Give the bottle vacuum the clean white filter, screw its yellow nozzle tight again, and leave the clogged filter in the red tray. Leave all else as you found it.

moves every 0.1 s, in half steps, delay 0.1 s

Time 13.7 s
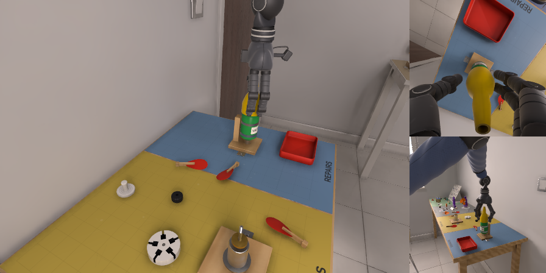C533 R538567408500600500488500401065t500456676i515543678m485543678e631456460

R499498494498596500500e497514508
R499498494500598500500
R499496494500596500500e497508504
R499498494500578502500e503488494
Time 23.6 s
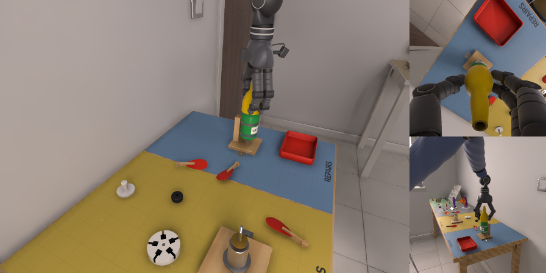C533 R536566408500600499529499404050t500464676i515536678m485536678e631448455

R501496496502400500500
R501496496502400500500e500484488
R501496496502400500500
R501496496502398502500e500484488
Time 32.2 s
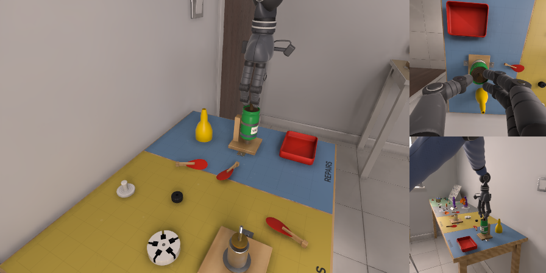C533 R537563408500600500456500410020t500478676i515521678m485522678e632449457

R502496498t500499500
R502498498t500504500i500496500m500497500
Rt500505500i500495500m500496500
Ri500495500m500496500
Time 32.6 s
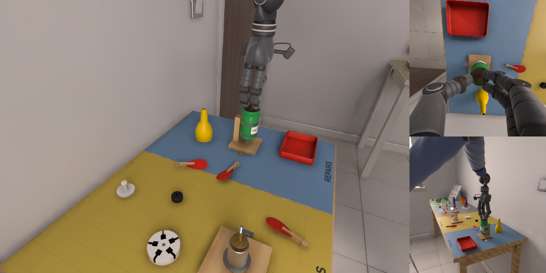C533 R537564408500600500456500410019t500479676i515520678m485520678e632450457

Rt500505500i500495500m500496500
Rt500505500i500495500m500496500
Rt500505500i500495500m500496500
Rt500505500i500495500m500496500
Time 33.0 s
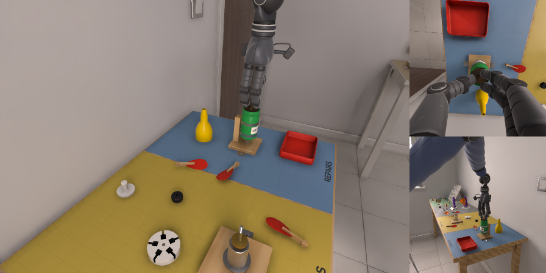C533 R537564408500600500456500410006t500486676i515514678m485516678e632450457

Rt500499500i500495500m500501500
Rt500502499i500498499m500499500
hold
R502494498i500499499m500498500
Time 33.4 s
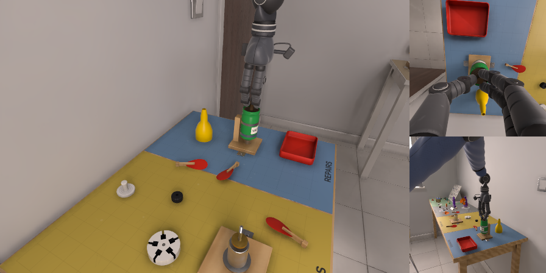C533 R537564408500600500456500410003t500487677i515510679m485514678e632450457

R502480498m500498499e508492497
R502466498e511486492
R501458496e511484492
R501458496e509486493
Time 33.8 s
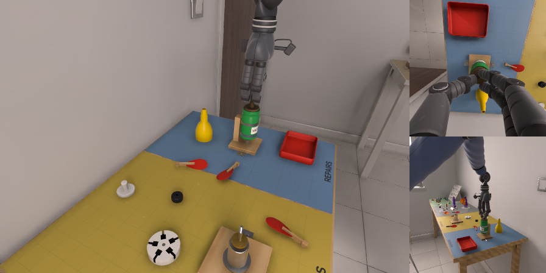C533 R537561408500600500456500410002t500487677i515511678m485514678e633447456

R500470498
hold
hold
R501498496
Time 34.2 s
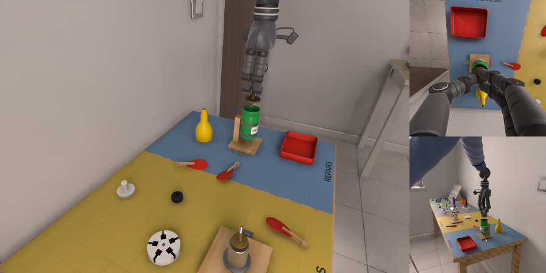C533 R537555408500600500456500410002t500487677i515511678m485514678e635445455

R503494496
R517476494
R535458493
R571454488e566492513
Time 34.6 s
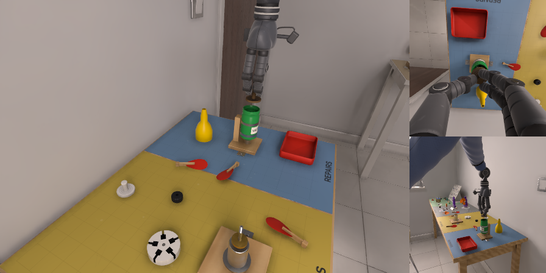C533 R538554408500600500456500410002t500487677i515511678m485514678e636445455

R603468482e586502523
R618490480500500498500e591516532
R617512482e583528535
R601548484e564540538
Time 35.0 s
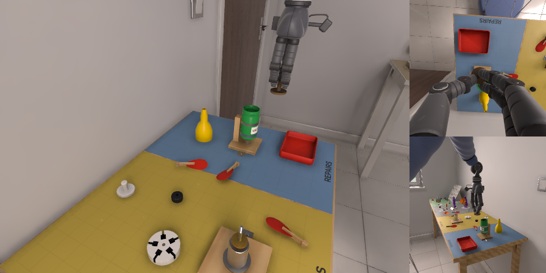C533 R558548405499600501456500410002t500487677i515511678m485514678e653444459

R583580485e542552541
R559602488e516558540
R539608493e495560537
R521598493e484550530
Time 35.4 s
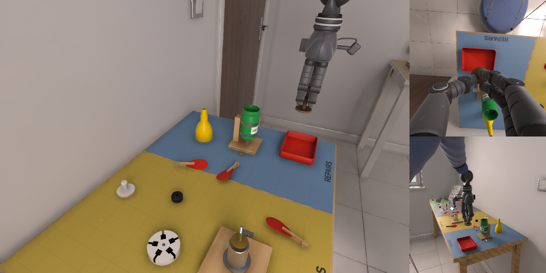C533 R575563403500600501456500410002t500487677i515511678m485514678e661453466

R511582494e481544525
R505556495e486532518
R504534497e494524513
R504518497e501518510
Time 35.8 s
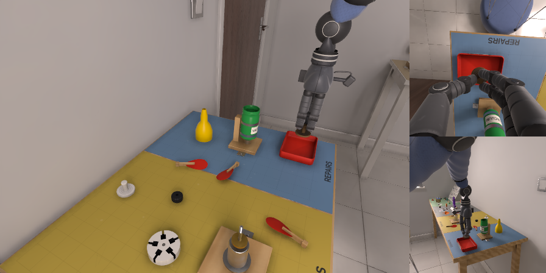C533 R578581403500600500456500410002t500487677i515511678m485514678e656461470

R502510498e503512508
hold
R499498496
hold
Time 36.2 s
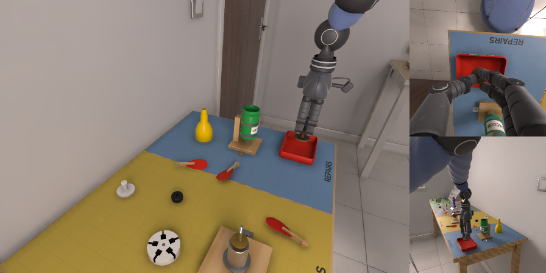C533 R579584403500600500456500410002t500487677i515511678m485514678e655463470

R502498498
hold
hold
hold
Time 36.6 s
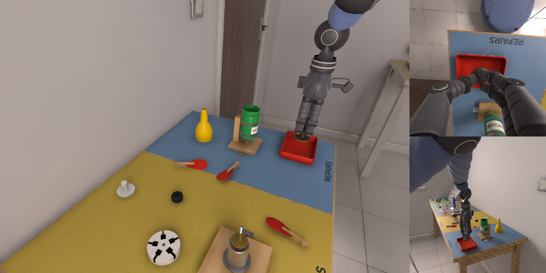C533 R579584403500600500456500410002t500487677i515511678m485514678e655463471

R499514496
R501530496
R501536496
R501532496
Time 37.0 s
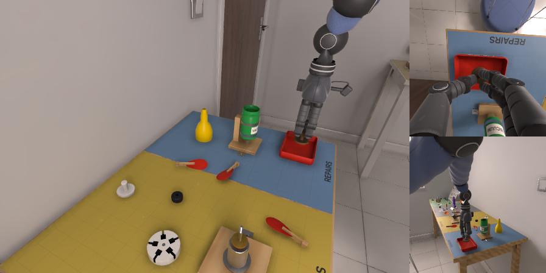C533 R579587402500600500456500410002t500487677i515511678m485514678e653465471

R502524498
R502518498i500499500
R502510498t500501500m500499500
R502506498t500499500i500501500m500501500e504504503
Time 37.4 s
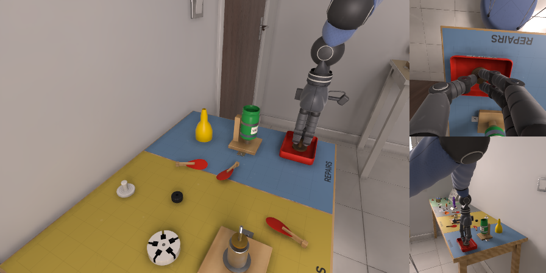C533 R579594402500600500456500410002t500487677i515511678m485514678e651468472

R502504498t500498500i500502500m500502500
Rt500496500i500504500m500504500
R499502496t500495500i500505500m500505500
Rt500491500i500510500m500508500
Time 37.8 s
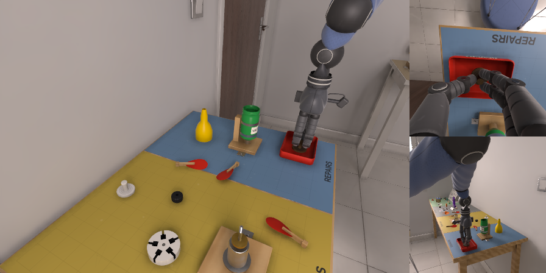C533 R579595402500600500456500410006t500485677i515512678m485516678e650468472

Ri500508500m500505500
R502496498
hold
hold
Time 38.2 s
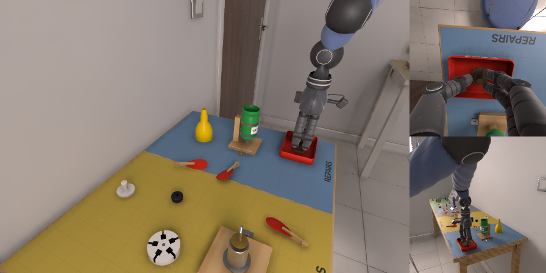C533 R579595402500600500456500410022t500477677i515521678m485522678e650468472

R500466498i500501500
R499432496
R493398493e543458488
R480382489500498500500e533444475
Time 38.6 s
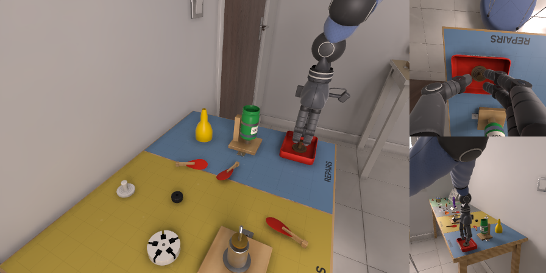C533 R579589402500600500456500410023t500476677i515522678m485522678e653465471

R455378480e505434465
R434392473e472436457
R410416464e439440452
R393438458e416450449
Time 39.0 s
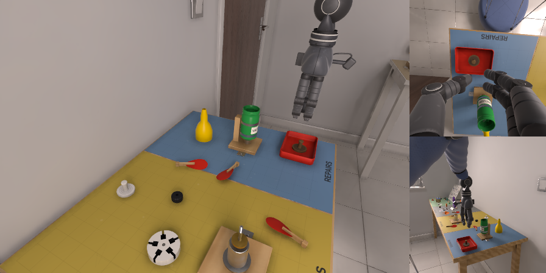C533 R570565399500600500457500410023t500476677i515522678m485522678e654452464

R383460453e398462447
R380476451e394474448
R378488450e392484446
R378494450e392492446
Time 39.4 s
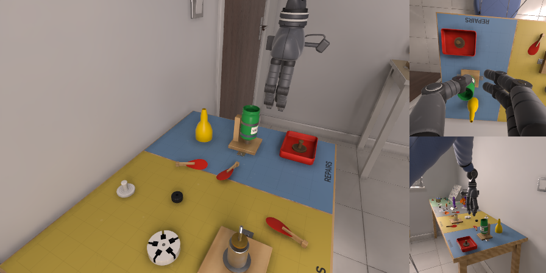C533 R547556390501600500457501410023t500476677i515522678m485522678e633442452

R376498450e393498442
R377498452e399500439
R378500452e401506437
R378498450e402508432
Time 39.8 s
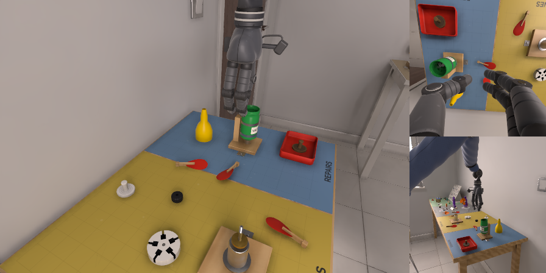C533 R521556380501600500457501410023t500476677i515522678m485522678e610440438

R376498450e403512426
R378498452e407516424
R377500452e408520417
R378504452e408526414
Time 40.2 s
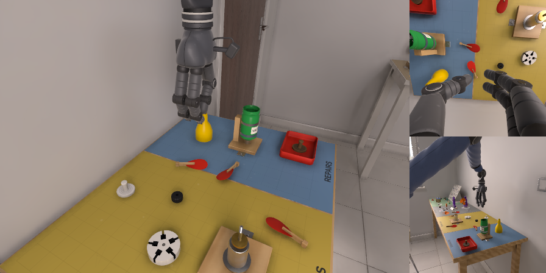C533 R494556370501600500457500410023t500476677i515523678m485522678e589441421

R378516452e407534412
R383530453e410546413
R391554458e413562423
R406574464e419572434
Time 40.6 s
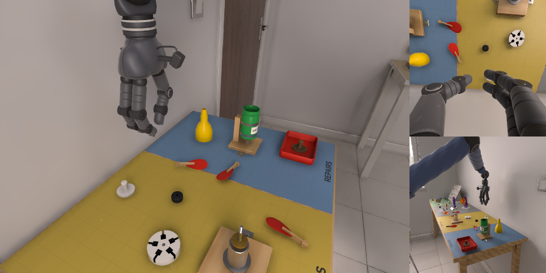C533 R469559360501600500457500410023t500476677i515523678m485522678e570447402

R434586475e436572460
R459590483e453568482
R481570492e471552498
R494548499e482536504
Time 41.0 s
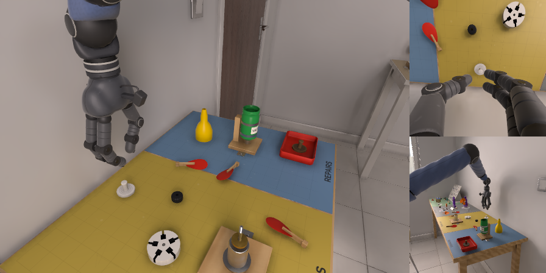C533 R454577354501600500457500410023t500476677i515523678m485522678e556461391

R500524498
R502514498
R500506498
hold
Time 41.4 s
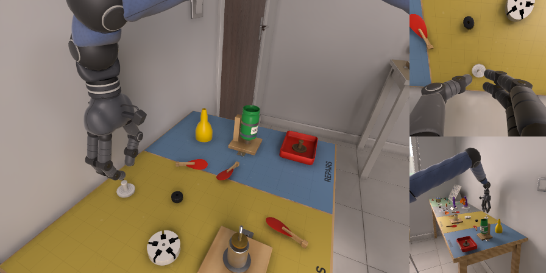C533 R453584354500600500457500410023t500476677i515523678m485522678e554465392

hold
R502498498
hold
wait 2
R502522500t500501500i500499500
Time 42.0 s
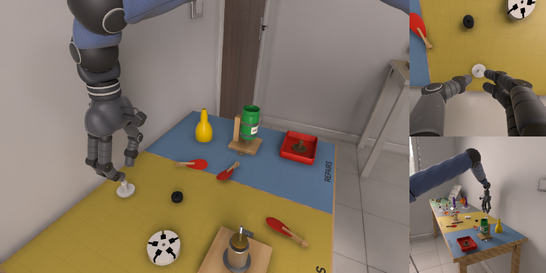C533 R453585354500600500457500410023t500476677i515523678m485522678e554465392

R502546500t500503499i500498499m500499500
R500554500t500501500i500498500m500498500
R500544498t500502499i500498499
R502522498t500500501i500499500m500499500
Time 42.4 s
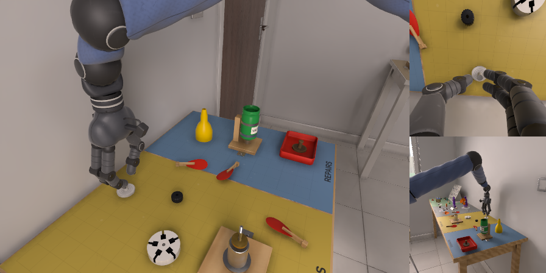C533 R453593354500600500457500410021t500478676i515521678m485522678e552470393

hold
hold
Rt500505499i500497500m500496500
Rt500506499i500496500m500495500
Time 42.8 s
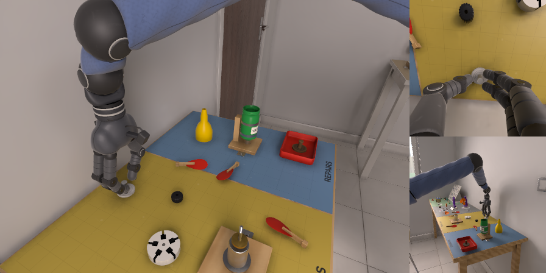C533 R453596354500600500457500410020t500478677i515520678m485521678e551472394

Rt500506499i500496500
Rt500505500i500496500m500495500
Rt500504500i500496500m500495500
Rt500504500i500495500m500495500
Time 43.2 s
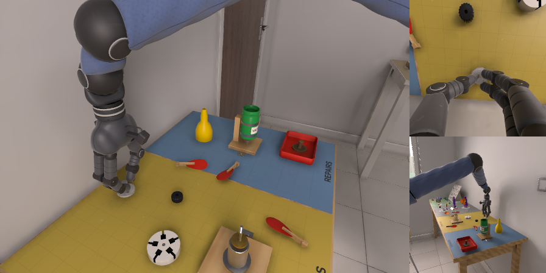C533 R453596354500600500457500410009t500485676i515516678m485516678e551472394

Rt500504500i500495500m500495500
Rt500499500i500495500m500501500
Ri500495500m500501500
Rt500502499i500499499m500498499
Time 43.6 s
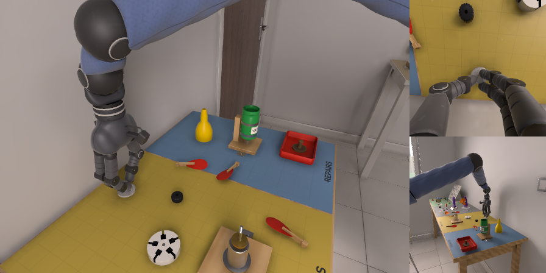C533 R453596354500600500457500410003t500487677i515512678m485512679e551472394

R502496498t500504499m500496499
R502482498i500500499
R500468498e503486490
R499456496i500498499e504480487
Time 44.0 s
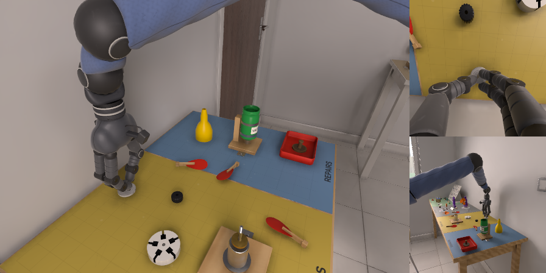C533 R453595354500600500457500410002t500487677i515511678m485512678e552472394

R501456496e505482489
R502470498
hold
hold
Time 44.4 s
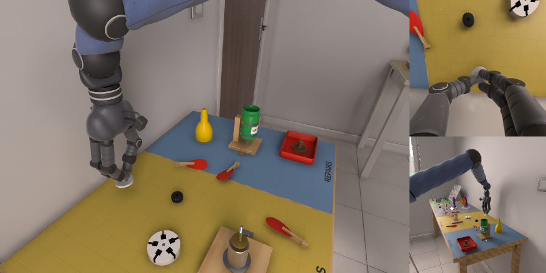C533 R453587354500600500457500410002t500487677i515511677m485512678e554467393

hold
hold
R504468497
R506436499
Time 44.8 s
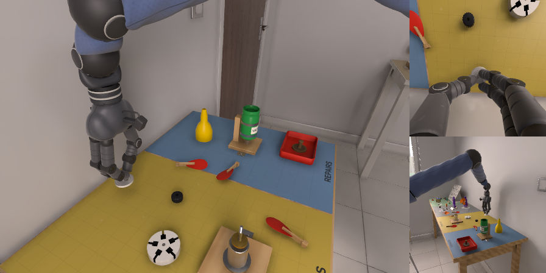C533 R453587354500600500457500410002t500487677i515511677m485512678e553467393

R515404504
R524390511e534440495
R539386523i500499500e545432508
R557394533e556434525
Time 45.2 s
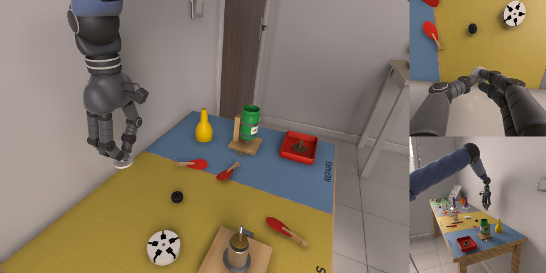C533 R455570356500600500457500410002t500487677i515511677m485512678e559457393

R575414544
R588432555
R597456562
R601474563e577474580
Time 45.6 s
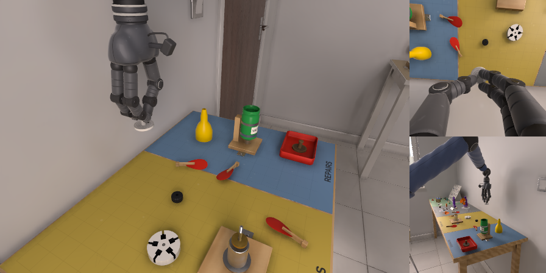C533 R470551365499600500457500410002t500487677i515511678m485512678e575443404

R606488565e581480580
R608496564e582488582
R608500564e584496582
R608500566500502498500e587498579
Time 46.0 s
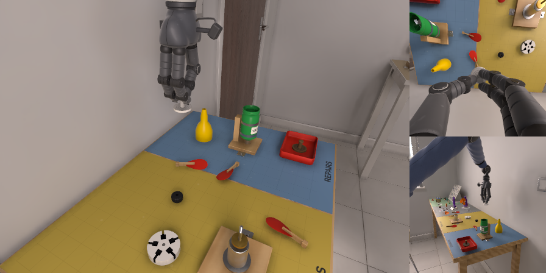C533 R491548379499600500457500410002t500487677i515511678m485512678e593438422

R606502565e588502573
R606500565e590504569
R606502565e592510566
R603504563e591514562
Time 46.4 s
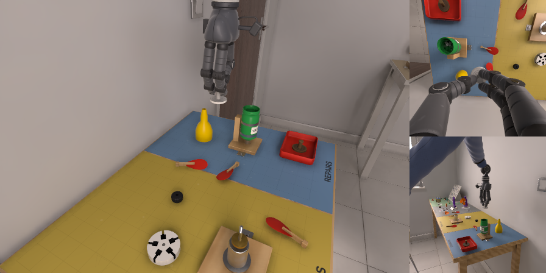C533 R514548393499600500456499410002t500487677i515511678m485512678e614437438

R592508556e582516554
R574510542e564516542
R550512530
R531512518
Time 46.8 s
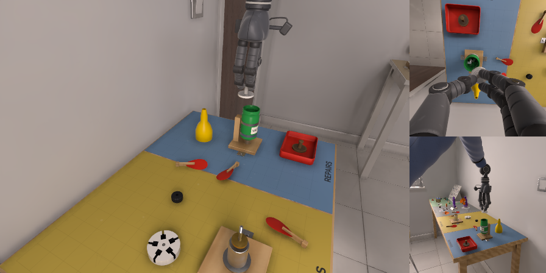C533 R533550405499600500456499410002t500487677i515511678m485512678e632440450

R515508508
R508504501
R504502497
hold
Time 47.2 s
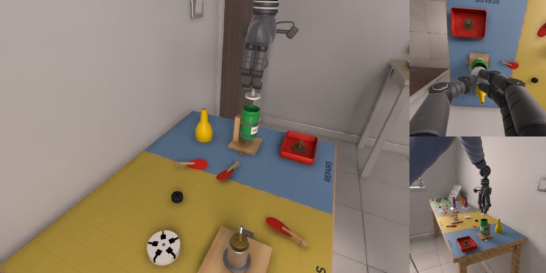C533 R537552408500600500456500410002t500487677i515511678m485512678e636442452

R502500498
hold
hold
hold
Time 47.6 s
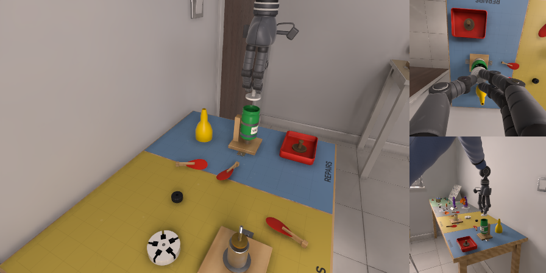C533 R537553408500600500456500410002t500487677i515511678m485512678e636442453

R502518498
R501538496
R502542498
R502534498e489516508
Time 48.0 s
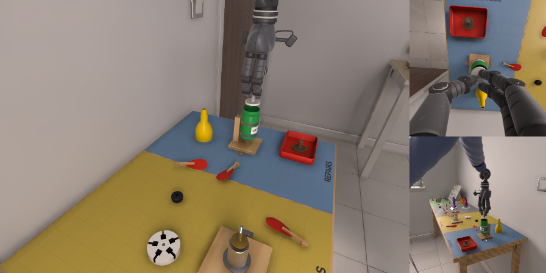C533 R537558408500600500456500410002t500487677i515511678m485512678e634444454

R501526496
R501520496i500499500
R502512498t500501500i500499500m500499500
R502508500t500498500i500501500m500501500
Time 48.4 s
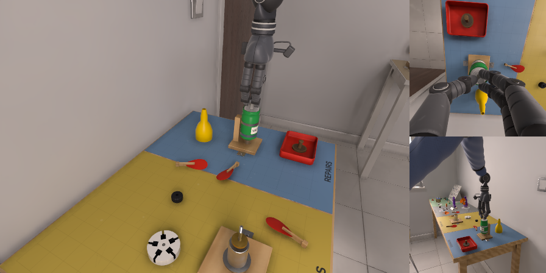C533 R537564408500600500456500410001t500488676i515511678m485512678e633446455

R502504498t500496500i500503500m500503500
R502502498t500495500i500504500m500504500
Rt500495500i500505500m500505500
Rt500491500i500509500m500509500
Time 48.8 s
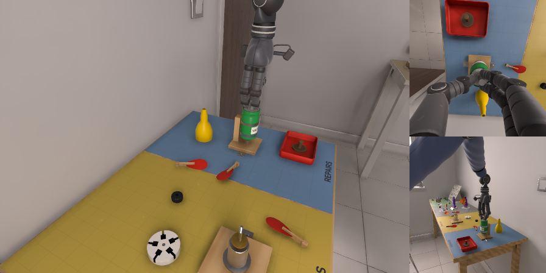C533 R537565408500600500456500410007t500484676i515513678m485515678e632447456

Rt500493500m500507500
hold
hold
hold
